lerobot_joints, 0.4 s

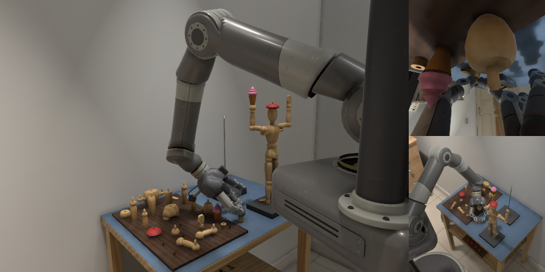R joints -37 58 -16 98 -37 69 46, 493 48 37, -25 -64 -73, 90 -43 7, 2, tips 0 -14 175, 30 112 167, 0 11 178, -30 109 169. Torso joints 792. Camera -278 472 454, 91 -36 -19, -37 -93 -3
{"j1.pos": -36.7, "j2.pos": 58.3, "j3.pos": -16.1, "j4.pos": 97.8, "j5.pos": -36.7, "j6.pos": 69.1, "j7.pos": 45.9, "grip.pos": 1, "thumb_x.pos": 0.0, "thumb_y.pos": -14.1, "thumb_z.pos": 175.2, "index_x.pos": 30.3, "index_y.pos": 112.3, "index_z.pos": 166.5, "middle_x.pos": 0.0, "middle_y.pos": 10.7, "middle_z.pos": 177.6, "ring_x.pos": -30.3, "ring_y.pos": 109.2, "ring_z.pos": 169.4, "t1.pos": 792.0}

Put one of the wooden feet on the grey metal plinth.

{"j1.pos": -37.3, "j2.pos": 55.0, "j3.pos": -16.6, "j4.pos": 98.9, "j5.pos": -37.5, "j6.pos": 71.6, "j7.pos": 44.2, "grip.pos": 0, "thumb_x.pos": 0.0, "thumb_y.pos": -6.1, "thumb_z.pos": 172.1, "index_x.pos": 30.3, "index_y.pos": 99.4, "index_z.pos": 174.4, "middle_x.pos": 0.0, "middle_y.pos": -2.6, "middle_z.pos": 171.6, "ring_x.pos": -30.3, "ring_y.pos": 107.7, "ring_z.pos": 170.5, "t1.pos": 792.1}
